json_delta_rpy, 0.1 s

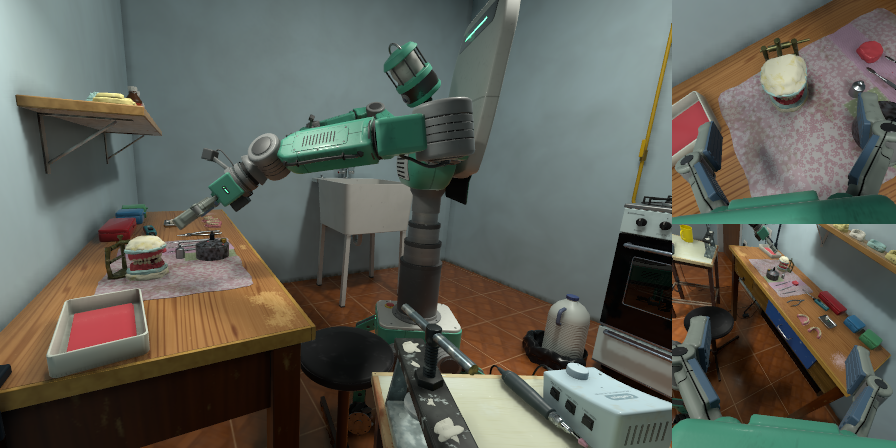R 548 -299 475, 17 94 -30, 98 -15 9, 116. L 621 600 257, 78 13 -61, 17 -99 0, 116. Base. Camera 275 1230 391, 6 -98 -20, -100 -7 4

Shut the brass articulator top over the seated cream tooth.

{"left": {"position": {"x": -5.1, "y": -0.3, "z": 3.1}}}
